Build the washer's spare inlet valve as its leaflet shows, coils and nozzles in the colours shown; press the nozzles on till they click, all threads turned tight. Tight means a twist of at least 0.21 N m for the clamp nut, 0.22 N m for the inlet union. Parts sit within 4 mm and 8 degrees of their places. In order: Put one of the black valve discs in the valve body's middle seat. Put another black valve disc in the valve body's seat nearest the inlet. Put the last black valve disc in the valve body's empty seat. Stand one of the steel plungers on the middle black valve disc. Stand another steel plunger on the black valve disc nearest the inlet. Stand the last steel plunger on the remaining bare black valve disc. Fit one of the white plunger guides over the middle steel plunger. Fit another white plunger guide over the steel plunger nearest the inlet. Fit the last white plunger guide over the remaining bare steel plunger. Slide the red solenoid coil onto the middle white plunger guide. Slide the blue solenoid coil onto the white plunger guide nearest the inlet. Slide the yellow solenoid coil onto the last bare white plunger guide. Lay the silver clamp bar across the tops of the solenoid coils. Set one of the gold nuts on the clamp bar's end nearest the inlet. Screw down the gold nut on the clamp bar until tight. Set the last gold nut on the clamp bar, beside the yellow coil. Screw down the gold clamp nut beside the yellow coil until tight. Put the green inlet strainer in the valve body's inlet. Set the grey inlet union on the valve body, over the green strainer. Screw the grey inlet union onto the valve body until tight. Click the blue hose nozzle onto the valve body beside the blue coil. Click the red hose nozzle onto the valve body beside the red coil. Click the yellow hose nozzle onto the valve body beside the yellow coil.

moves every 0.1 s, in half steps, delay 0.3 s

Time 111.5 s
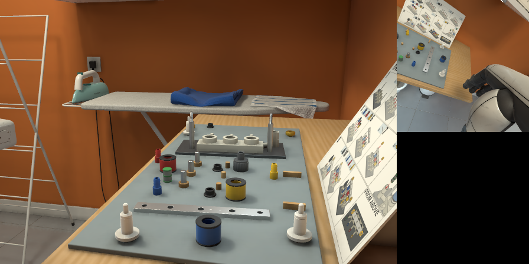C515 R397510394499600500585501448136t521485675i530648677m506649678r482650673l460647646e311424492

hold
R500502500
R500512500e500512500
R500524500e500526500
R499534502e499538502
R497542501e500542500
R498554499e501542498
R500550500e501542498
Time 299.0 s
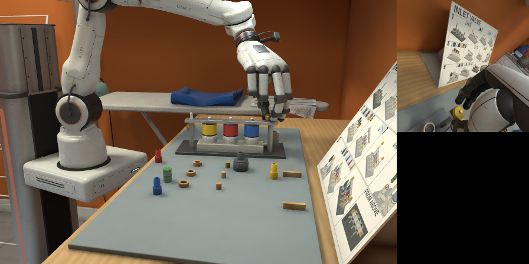C515 R545549478503599490532490406032t521540677i534592678m509593678r486557593l469555585e427469530

Rt500499500i500495500m500495500
Ri500495500m500495500
Ri500495500m500495500
Rt500504499i499499499m500499499
Rt501519495i498493497m500493496r500501498l501500498
Rt503532490i497487495m499487493r500500496l501501496
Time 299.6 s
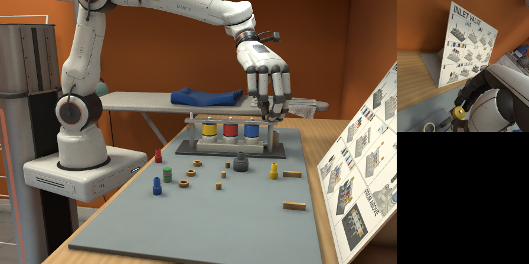C515 R545549478503599490532490406025t521540677i534586678m509586678r486557593l469555585e427469530

Rt504538486i497482494m499483492r500500496
R498498499498504499500t505536487r500500496l501501496
R499498497500522500500i497482494r500500496l501501497
R501498498500538500500r500500496l501501497
R501498498500544500500r500501496l500501497
R501498498500546500500t508536487r499501496l500500497
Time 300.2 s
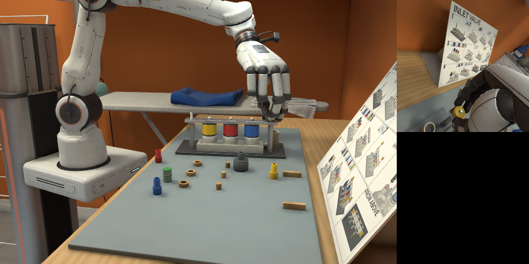C515 R545549478503599490531489406019t520544676i534585678m508584677r486557589l470557581e427469530

R503498497499546502500r499501496l500501497
R503498497499546502500
R503498497500546500500t512536487r500501497l500501497
R502500496500544500500
R500500496499546502500t515536487m499482492r500502498l500501498
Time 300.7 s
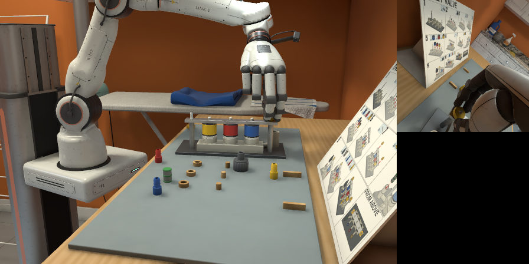C515 R546549478500599490493490401018t515544676i534583678m509584677r486558583l470558576e441474530

R500500496501546503500
R500498496502546501500t518536487r499502499
R500498496500540500500
R500500496500524500500
R500500496500510500500t520536487i496485494m499481491r500501500
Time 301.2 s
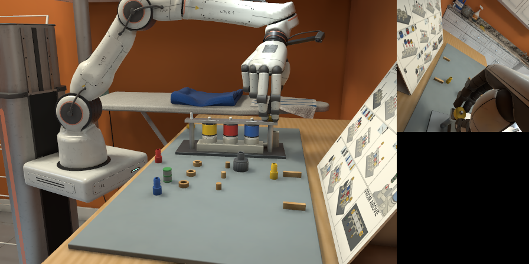C515 R546549478495599491453489412017t513545675i534582677m508585678r486559580l469560572e457484528

hold
hold
Rt514524493i497490496m500487494
Rt503505499i499497499m500497499
Rt500499500i500501500m500501500r500499500
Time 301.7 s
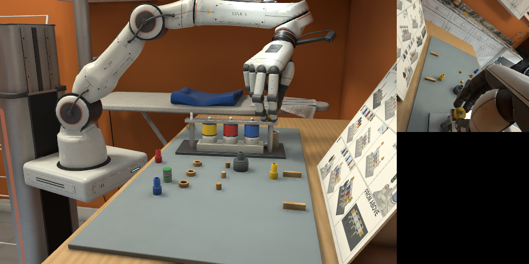C515 R546549478494599492438490422017t513545675i535582677m508585678r486560579l469560572e464489526

Rt500499500i500501500m500501500
Rt502498500i500502500m500502500
Rt502498500i500503500m500502500
Rt504496500i500508500m501506499r500499502l500499502
Rt507497500m501506499r500496504l501496504
Rt508498501i499506501m501504500r500498509l500498506
Rt505501501r500499506l502497505
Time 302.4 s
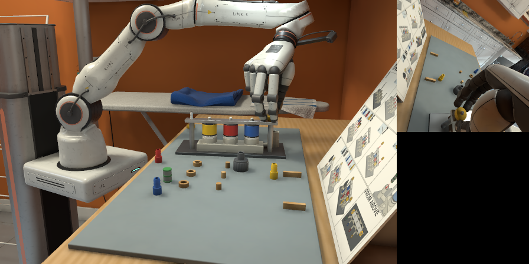C515 R546549477494599492438490423024t512541676i535584677m507588678r486560580l469560572e464490526

Rm501499500r500500505l501499507
Rt501502500r500500503l501499506
Rr500500503l500501504
Rr500500503l500500502
Rr500500503
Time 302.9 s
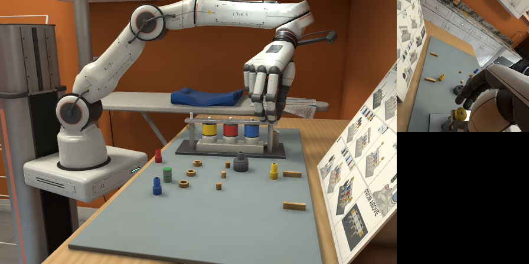C515 R546549477494599492437490423033t520539677i534593678m509593678r486557588l470555580e464490526

R496498500500492500500
R493496501500470500500r500501502
R492496503500450500500
R492496503498440499500
R493496501499436497500
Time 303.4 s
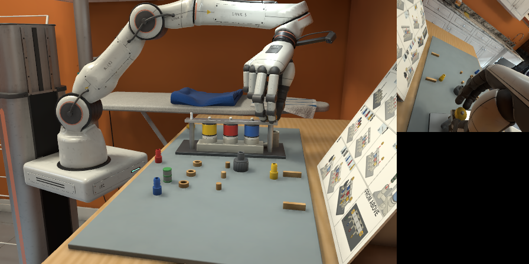C515 R546549477494599492441489420031t521540676i534593678m509593678r486557593l469555584e464489526

R496496500499434497500
R496494500499432497500
R496496500501432498500
R494494499500436496500t500501500
R494496499500458496500
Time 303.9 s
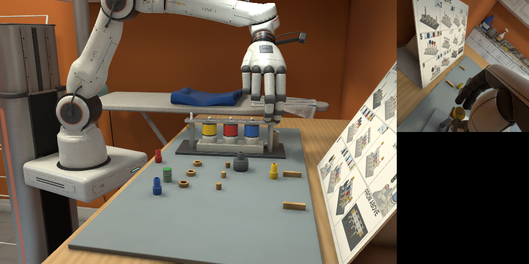C515 R546549478498599489495489401032t521540677i534593678m509593678r486557594l469555584e443475529

hold
hold
hold
hold
Rt500505500i500494500m500495500
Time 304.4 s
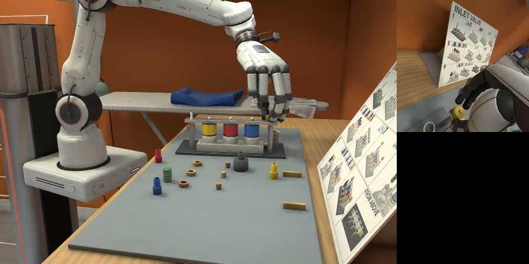C515 R545549478503599490533490406031t521541677i534593678m509593678r486557594l469555584e427469530

hold
Rt500499500i500494500
Rt500499499i500494499m500495500
Ri500498499
Rm500495500
Rt500504499i499497499m499499499
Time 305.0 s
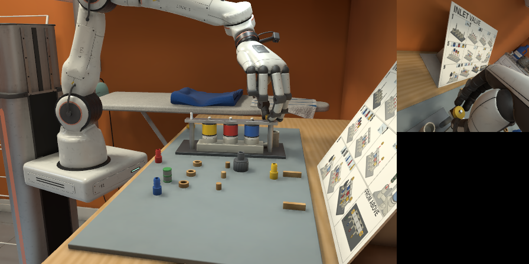C515 R545549478503599490532489406025t521541677i534587679m509588678r486557594l469555584e427469530

Rt501518496i498490498m499493497r500500497l501501498
Rt502527493i498486496m499489495r500500496l501501496
Rr500500496
R498498499500508500500t502525492i498485495m500488495r500500496l501501496
R499498497500526500500r500500496l501501497
R501498498500538500500t503526492r500500496l501501497
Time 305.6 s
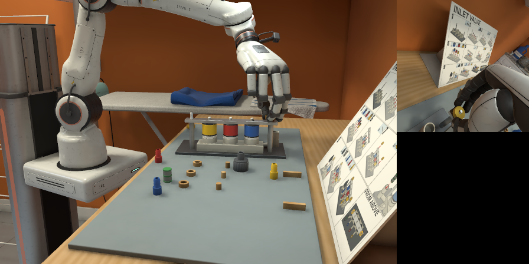C515 R545549478503599490532489406020t521543676i534585678m509584677r486557591l470556581e427469530

R501498498500544500500t504530489i496484494m499485493r499501496l500501497
R500498500500546500500t507534488i496484494m498483492r499501496l500501497
R501498498499546502500t510536487i496483494m498482492r499501496l500501497
R501498498501546503500m498482491r500501496l500501497
R502498496502546501500t514535487l500501497
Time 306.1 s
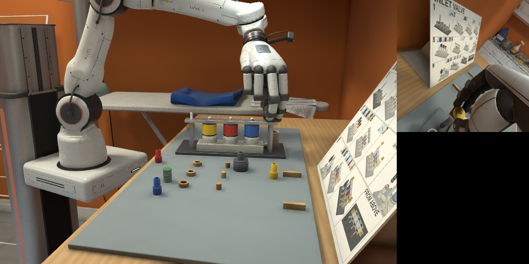C515 R546549478501599490504489401019t516544676i535582678m510585678r486558585l470558576e435472530

R502498496500544500500
R501498498500546500500t519535487i495484493r499502499
R502498496500546500500
R504496495501546503500t521534488i495482492m500485493r499502499
R505496494501536503500
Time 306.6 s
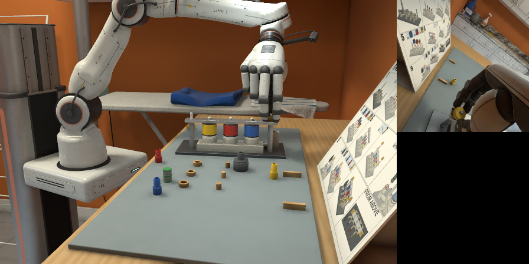C515 R545549478496599490459490409015t511546675i535582678m507582677r486559580l469559572e454481528

R503498495500520500500
Rt519534487i495481492m501482491
hold
R500498496500502500500t520534487m500482491
hold
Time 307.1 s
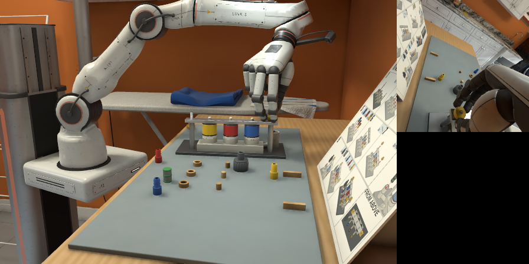C515 R546549478494599492438490422016t514546675i535582678m507584678r485561580l469560572e464489526

Rt521535487i494480492
Rt512520495i496489496m500490496
Rt501502500i500499500m501499500
Rt500499500i501500500m501501500
Rt501499500i501501500m500501500
Rt502499499i500502499m500501499
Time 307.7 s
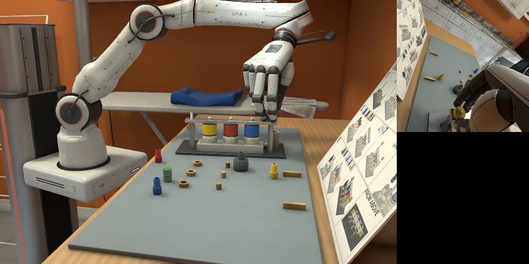C515 R546549478493599492438490422019t514544676i535584678m508585678r485561580l469560572e464489526

Rt502498499i500503499m500501499
Rt504496500i499508500m500506499r500498503l500499502
Rt506496501m500506499r501495505l501497508
Rt506498502i499505501m500506500r500498509l501498505
Rt504501501i499502500m500501500r500499506l502496505
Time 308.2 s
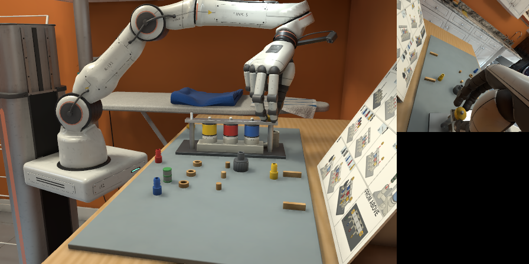C515 R546549477493599492437490423025t514541675i536586677m509588678r485561580l469559572e464490526

Rm500499501r500499505l501498504
Ri499500500r500500503l501498504
Rt500501500r500500503
Rr500500503l500500502
Rr500500503l500501502
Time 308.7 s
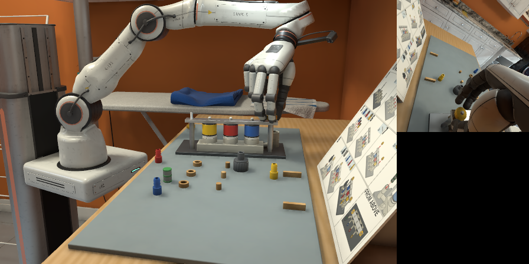C515 R546549477493599492437489423032t521539676i534593678m509593678r486556589l470555581e464490526

R496490500
R496474500r500501501l501501501
R485462504
R463462514
R440470521
R424482527
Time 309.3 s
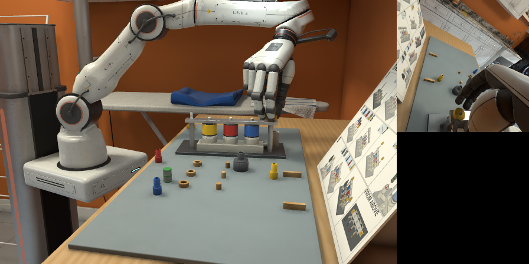C515 R546547477493599492437489423031t521540676i534593678m509593678r486557594l470555584e464490526

R418494530
R423498528
R433500526
R442498522
R458498516
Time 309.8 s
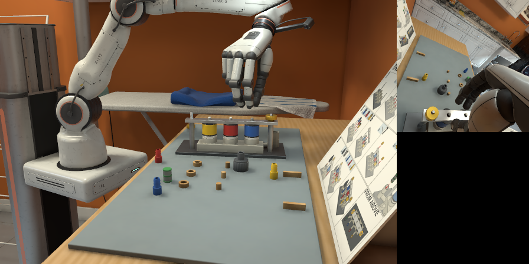C515 R529541484495599492438490423031t521540676i534593678m509593678r486557594l470556584e444475530

hold
R496500500
hold
R496500498
hold
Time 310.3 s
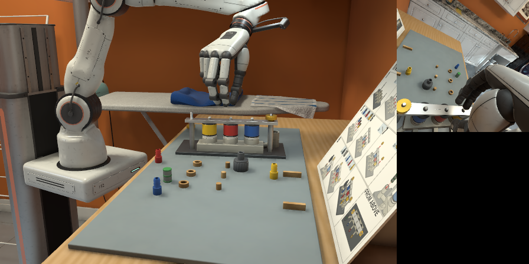C515 R518540489495599491438490423031t521540676i534593678m509593678r486557594l470556584e436472531

B501498500
B503491500
B506480500
B509468500
B513458500
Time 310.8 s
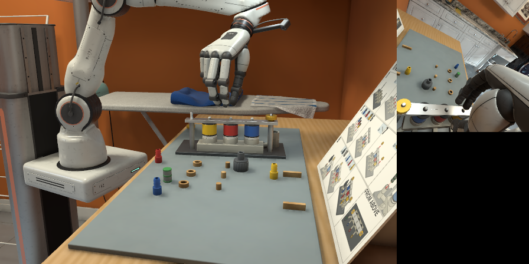C515 R518540488493599492437489423031t521540676i534593678m509593678r486557594l470556584e436472531

B515449499
B517443499
B518439500
B519438500
B519439499
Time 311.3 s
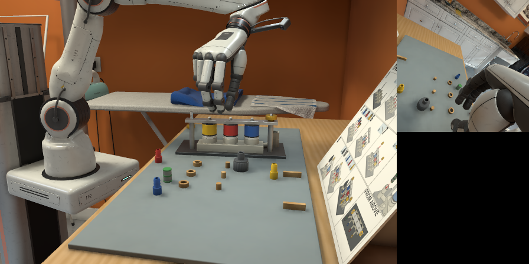C515 R512541463493599492437489423031t521540676i534593678m509593678r486557594l470556584e430472506

B518440499
B517445499
B515451500
B512459500
B509468500
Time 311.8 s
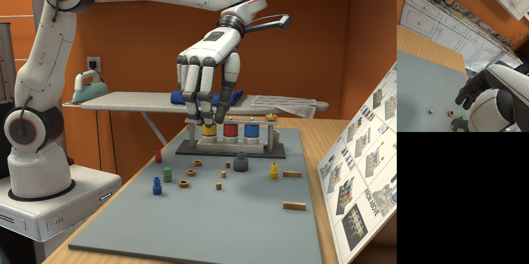C515 R504541432493599492437490423031t521540676i534593678m509593678r486557594l470556584e423472478

B506480499
B503492500
hold
hold
hold
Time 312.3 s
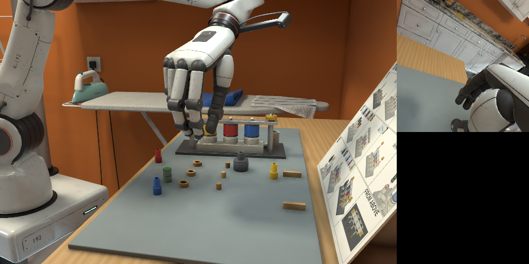C515 R500541414494599492437490423031t521540676i534593678m509593678r486557594l470556584e418472458

hold
R496484514500492500500t500497500i500503500m500503500
R495470535501484498500
R492472565501474498500
R489486590503466499500
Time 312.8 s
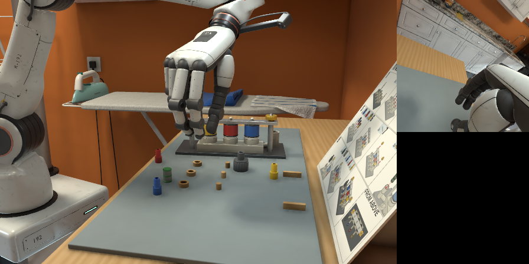C515 R500540415493599492438489423031t521540676i534593678m509593678r486557594l470556584e418472458

R487496604503458499500
R487502609503452499500
R488506607503448499500
R489506605504448500500
R491504601505448498500
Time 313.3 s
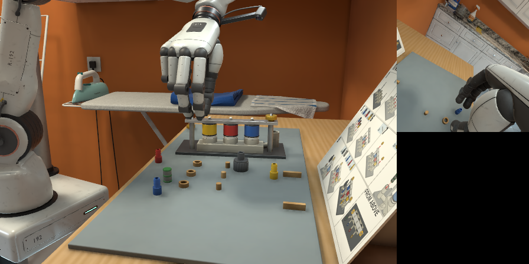C515 R499536440497600491469491405037t521537677i534596678m509596678r486557594l470556584e404468463

R491506595505448498500
R490506592504446500500
R491504591506446501500
R491504591506446501500
R492504589506448501500
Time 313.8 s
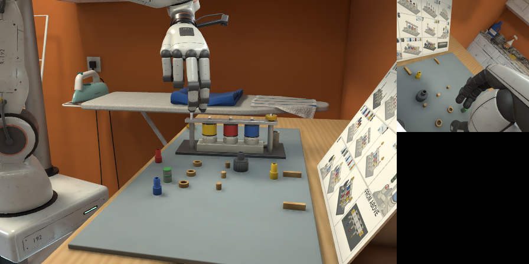C515 R497538465501600492513492401037t521537677i534596678m509596678r486557594l470556584e393466463

R492504589506448501500
R493504592506446501500
R493504592506446501500
R492504593506446501500
R493504596506448501500
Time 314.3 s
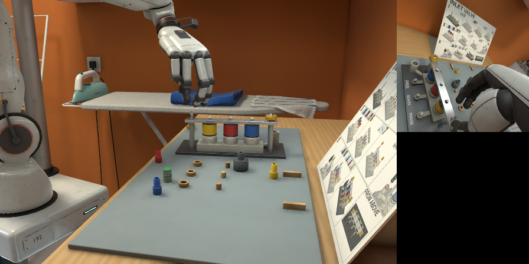C515 R496540493502600495564495423037t521537677i534596678m509596678r486557594l470556584e385466459

R495506597504448500500
R494506603504446500500
R494508605505448503500
R494514605505452503500
R494524599504458500500
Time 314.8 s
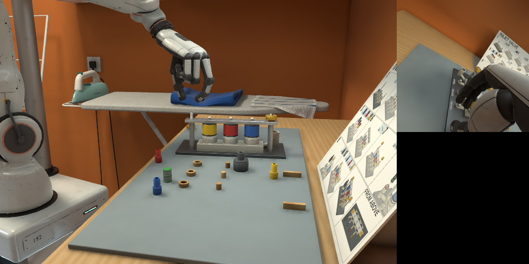C515 R494542518502600497591497459037t521537677i534596678m509596678r486557594l470556584e385466459

R496536575504466500500
R498546547506474501500
R501546522506486501500
R502536505504494500500
R501518498
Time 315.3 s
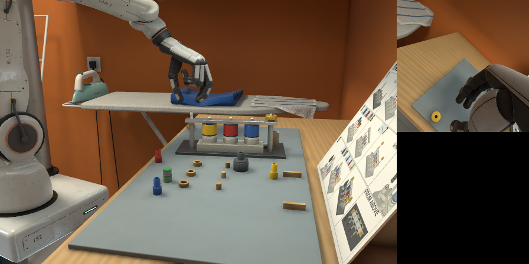C515 R493549543500600498600500497037t521537677i534596678m509596678r486557594l470556584e390466464

R500506496
hold
R501498498
hold
hold
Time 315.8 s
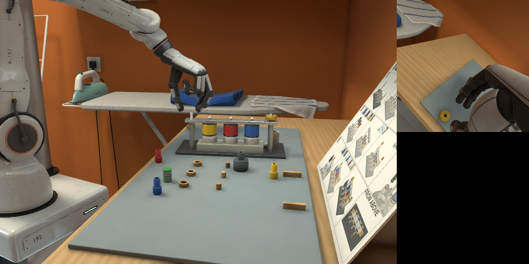C515 R493556545500600500600500502037t521537677i534596678m509596678r486557594l470556584e391466465

R501498498
hold
R501498498
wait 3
R501524507
R504550515
R503562512
R500558504
R498544499
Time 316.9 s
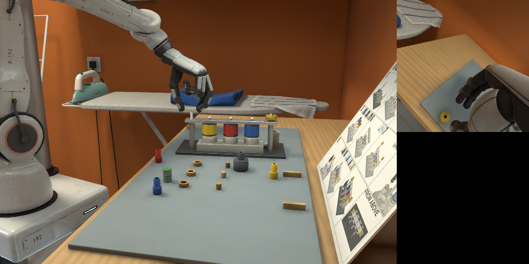C515 R493557546500600500600500502037t521537677i534596678m509596678r486557594l470556584e392466466

R498530499
R498514499
hold
R499500497
hold
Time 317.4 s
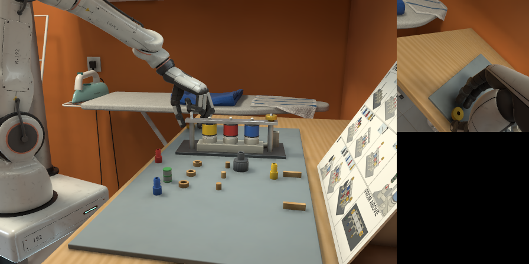C515 R494572548500600500600500502037t521537677i534595678m509596678r486557594l470556584e396467471

Rt500503500i500497500m500497500
Rt500506500i500495500m500495500
Ri500495500m500495500
Rt500505500i500494500m500495500
Rt500504500i500494500m500495500
Rt500504500i500493499m500495500
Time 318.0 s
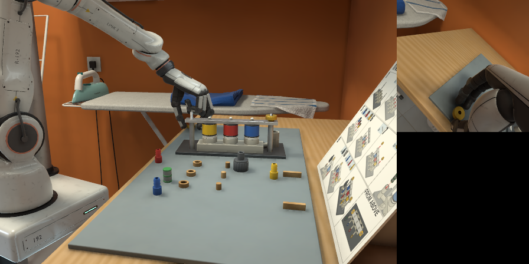C515 R494572548500600500600500502031t521541677i534593678m509592678r486557594l470556584e396467471

Rt500499500i500492499m500498500
Rt500501499i500497499
Rt501506498i499497499m500498499r500500499l500500499
Rt501512497i499496498m500496498r500500496l500500496
R498498499i499495499m500495498l501500496
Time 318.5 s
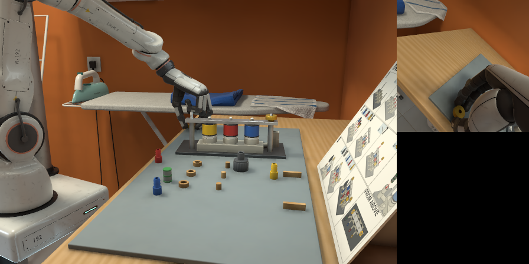C515 R494572548501600500600499502024t521543677i534587679m509587678r486557594l470556584e396467471

R498482495499496502500r500500496l501501496
R500462487500490500500i499494499r500500496l501501496
R501446463500478500500r500500496
R501444441500466500500r500501496l500501497
R501452435500462500500r500501496l500501497
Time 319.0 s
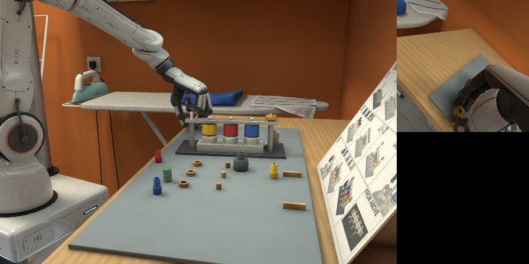C515 R494569547500600500600500504021t521545676i534588679m509586678r486557589l470556580e396467470

R502464439500466500500
R502472444500466500500r499501496l500501497
R501474445500466500500
R501476445500466500500
R502478448500468500500r500502498l500501499
